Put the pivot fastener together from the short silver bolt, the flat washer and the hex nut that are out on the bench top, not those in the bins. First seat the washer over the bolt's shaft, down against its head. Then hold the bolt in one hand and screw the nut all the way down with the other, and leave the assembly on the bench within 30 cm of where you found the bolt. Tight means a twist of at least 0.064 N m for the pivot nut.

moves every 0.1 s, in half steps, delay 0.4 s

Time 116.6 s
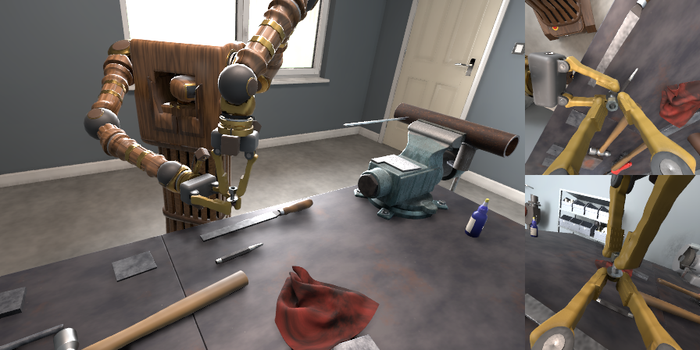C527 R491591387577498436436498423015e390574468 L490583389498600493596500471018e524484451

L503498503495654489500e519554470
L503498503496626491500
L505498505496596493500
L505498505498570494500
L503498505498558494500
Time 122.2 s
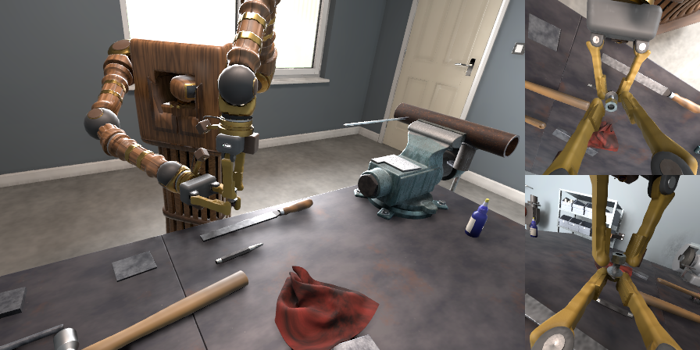C527 R491591387577498436436498423015e390574468 L490583389498600493508507599027e501477453

hold
hold
hold
L501498504498506501488
L501498504498518499500
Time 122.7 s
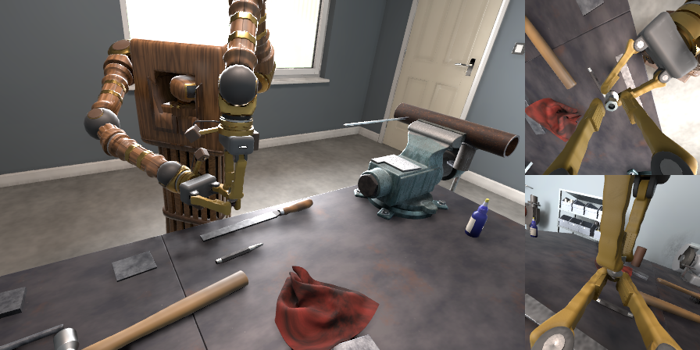C527 R491591387577498436436498423015e390574468 L490583389498600493461505592027e495477453

L501498504497558497500
L501498504498602492500
L503498503497634490500e558528468
L503498503497650488500
L503498503497656488500
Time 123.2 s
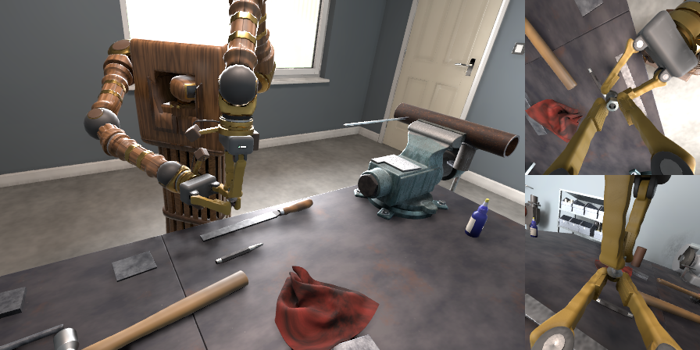C527 R491591387577497436436498423015e390574468 L490583389498600493470506595017e496476454

L501496504497658488500
L501496502497658488500e568544466
L501498504497658490500
L503498503497658490500
L503498503497654490500
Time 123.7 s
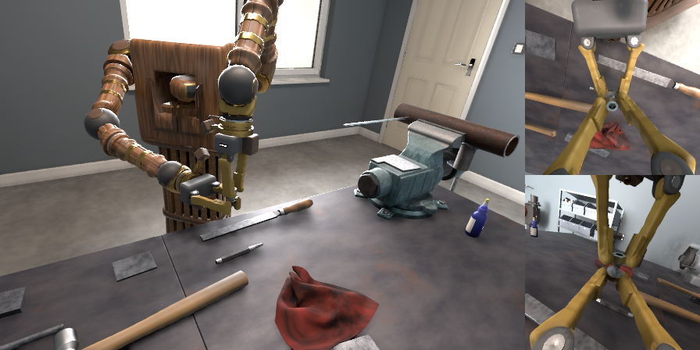C527 R491591387577498436436498423015e390574468 L490583389498600493553507584017e506477453

L503498503497626490500
L503498503496596493500
L503498503498570494500
L503498505499558496500
L503498505499554496500
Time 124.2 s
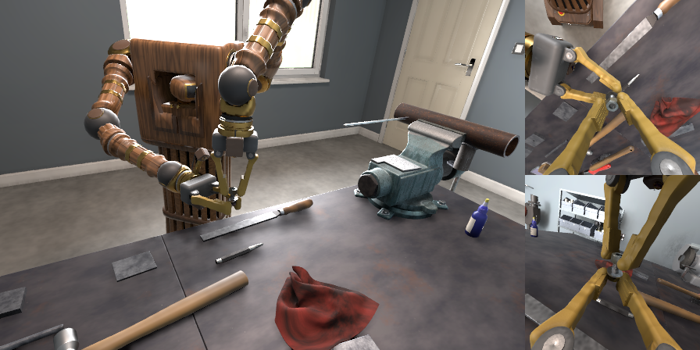C527 R491591387577498436436498423015e390574468 L490583389498600493599501486017e522483451

L503498505499558496500
L503498505498584494500e519544470
L503498503498614492500
L503498503497638490500
L503498503497652488500
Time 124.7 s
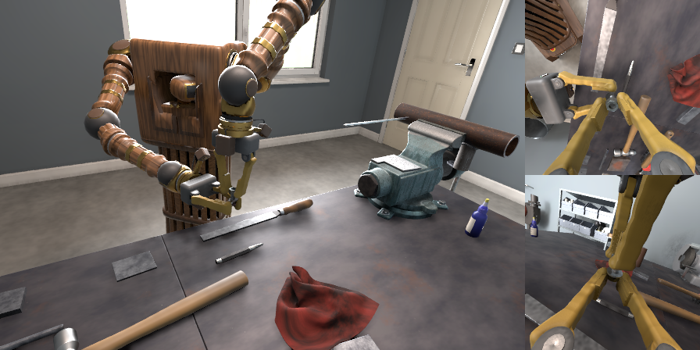C527 R491591387577498436436498423015e390574468 L490583389498600493585498448017e526485450

L503498505497656488500e523556471
L503498505497658488500
L505498505497658488500
L505498505497658488500e511552472
L503498505497658488500
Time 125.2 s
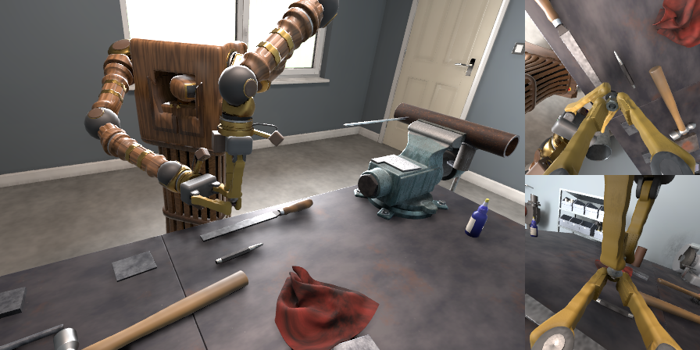C527 R491591387577498436436498423015e390574468 L490583389498600493520494402017e533490449

L503498503497660488500
L503498503497660488500
L503498503497652488500e497540474
L503498505497610490500
L503498505498564494500
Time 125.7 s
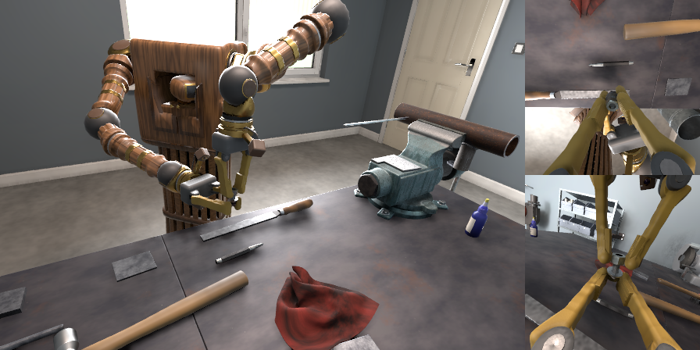C527 R491591387577498436436498423015e390574468 L490583389498600493423494436017e540498448

hold
hold
L503498503500502500500
hold
hold
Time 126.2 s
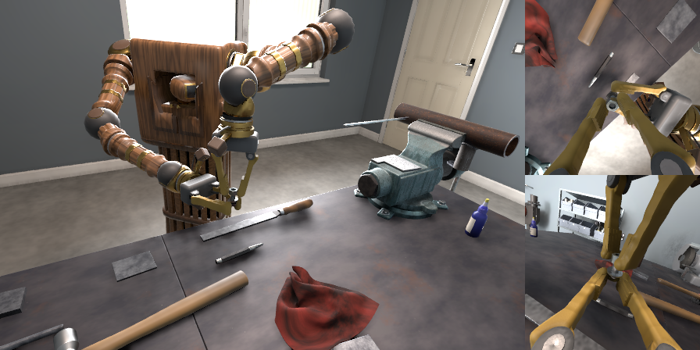C527 R491591387577498436436498423015e390574468 L490583389498600493401499511017e544503447

L503498505500492500510
L503498505501480502500
L502498506501440504500
L499498504504398507500
L499498504504366509500e458486480
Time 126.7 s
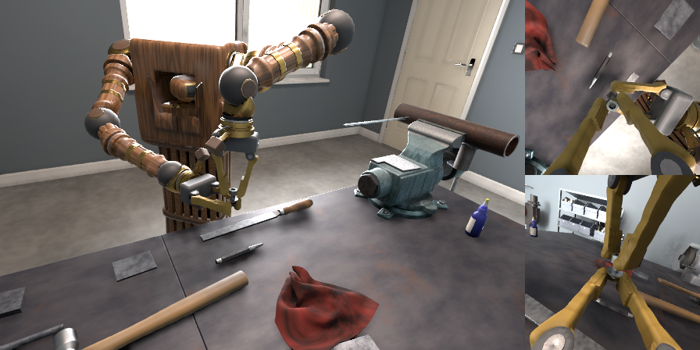C527 R491591387577498436436498423015e390574468 L490583389498600493401499512022e544503447

L501498504505350511500
L501496504503344512500
L503496503503340512500e454482483
L501496504503340512500
L502498506503340512500
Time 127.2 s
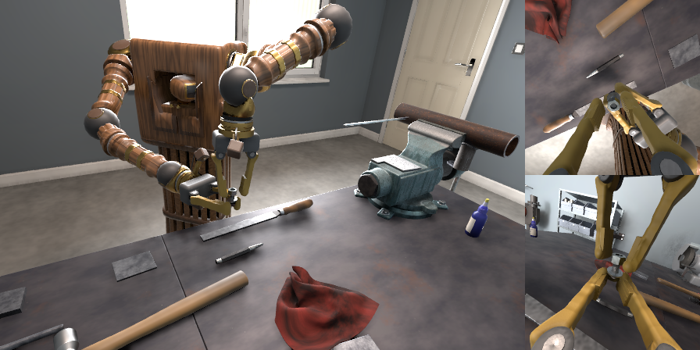C527 R491591387577498436436498423015e390574468 L490584389498600494408495460027e542501447

L501498504503340510500
L501498504504340509500e441480480
L501496504504340509500
L501498504505342511500
L503498503503342512500
